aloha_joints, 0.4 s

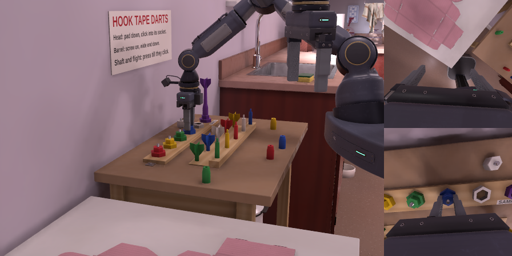R joints 25 47 -1 75 -22 51 18, 525 -433 878, 0 0 -100, -51 -86 0, 25. L joints -14 12 -13 93 -18 76 5, 432 270 1139, 0 0 -100, 0 -100 0, 110. Torso joints 571. Camera 781 1034 1266, -17 -95 -26, -98 18 0
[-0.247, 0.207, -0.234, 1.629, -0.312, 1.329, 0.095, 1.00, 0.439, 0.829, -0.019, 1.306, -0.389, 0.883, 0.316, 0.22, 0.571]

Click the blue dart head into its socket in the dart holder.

[-0.247, 0.204, -0.235, 1.634, -0.313, 1.326, 0.095, 1.00, 0.439, 0.822, -0.019, 1.311, -0.388, 0.886, 0.316, 0.36, 0.571]
